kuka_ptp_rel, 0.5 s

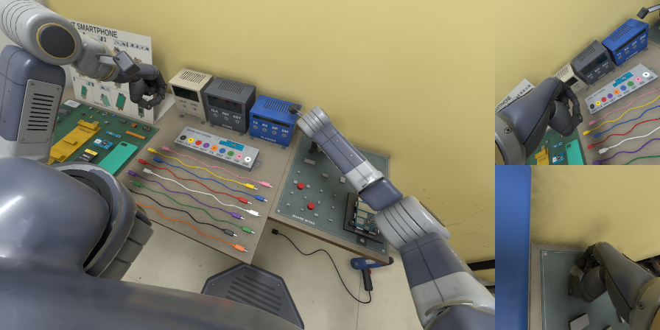R joints -1 59 -63 57 11 -88 83, 624 -45 -5, 2 -1 -100, 82 -57 2, 11, tips 17 28 106, 18 64 107, 6 44 74, -10 41 66, -21 39 59. L joints 88 73 -49 113 77 -98 13, 390 394 236, 0 0 -100, -100 0 0, 0, tips 16 -42 104, 19 -52 106, 7 -44 63, -10 -43 56, -22 -42 51. Torso joints 520. Base. Camera 99 29 567, 52 21 -83, 37 -93 0

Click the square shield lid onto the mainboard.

R: GRIP(0.0)
R: SET_thumb({thumb_x 0.4, thumb_y 3.4, thumb_z -1.3})
R: SET_index({index_x 1.2, index_y -3.5, index_z -2.1})
R: SET_middle({middle_x -0.5, middle_y 0.2, middle_z -2.6})
R: SET_ring({ring_x 0.0, ring_y -0.1, ring_z -2.2})
R: SET_little({little_x 0.5, little_y 0.9, little_z -1.4})
L: GRIP(0.1)
L: SET_thumb({thumb_x -2.0, thumb_y 14.0, thumb_z 7.2})
L: SET_index({index_x -1.9, index_y -12.0, index_z 7.2})
L: SET_middle({middle_x 0.1, middle_y -0.1, middle_z 1.7})
L: SET_ring({ring_x 0.3, ring_y 0.3, ring_z 1.6})
L: SET_little({little_x 0.1, little_y 0.9, little_z 1.3})
